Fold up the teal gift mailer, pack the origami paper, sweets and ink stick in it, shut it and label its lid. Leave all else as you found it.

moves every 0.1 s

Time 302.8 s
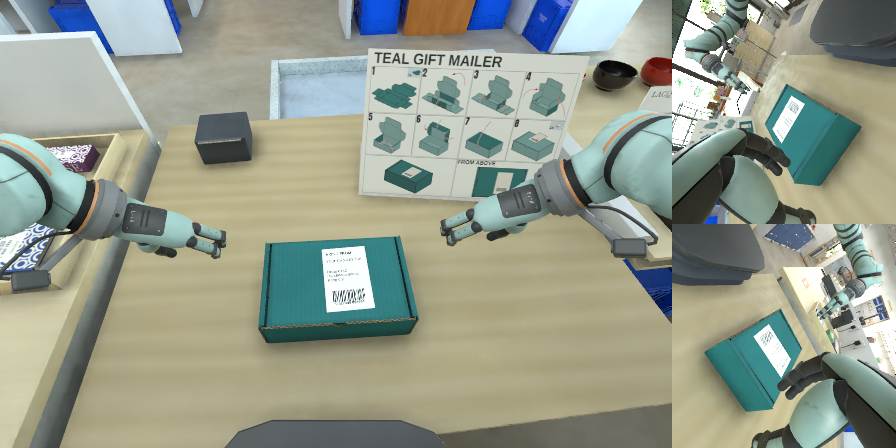C553 R550595316498597526400500494048t512509605i518570605m504570605e627568262 L450595309498597526400499494049t512491605i518430606m503430606e369547256 E500545

hold
hold
hold
hold
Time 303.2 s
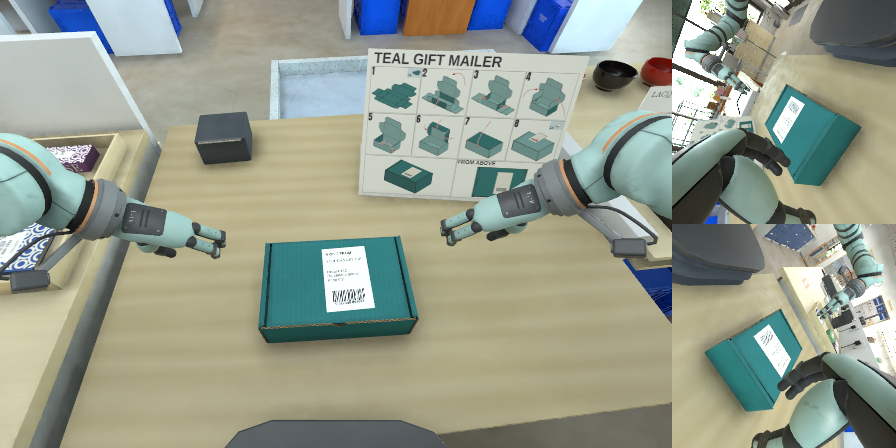C553 R550595316498597526400500494048t512509605i518570605m504570605e627568262 L450595309498597526400499494049t512491605i518430606m503430606e369547255 E500545

hold
hold
hold
hold
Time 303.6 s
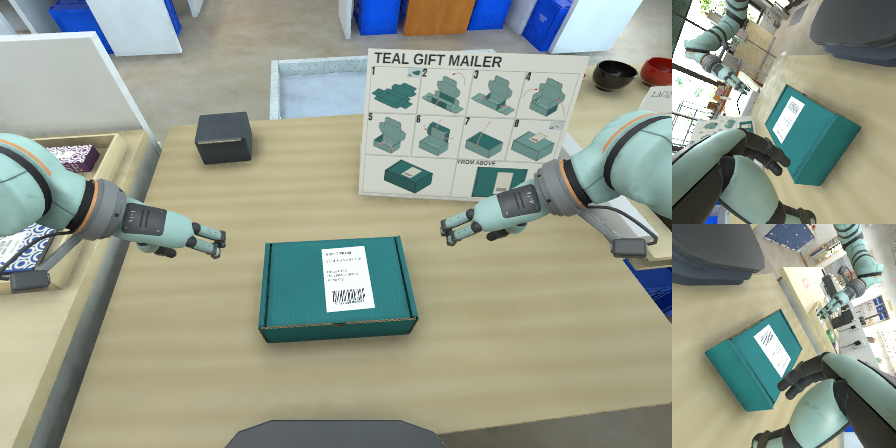C553 R550595316498597526400500493048t512509605i518570605m504570605e627568262 L450595309498597526400499494049t512491605i518430606m503430606e369547256 E500545

done
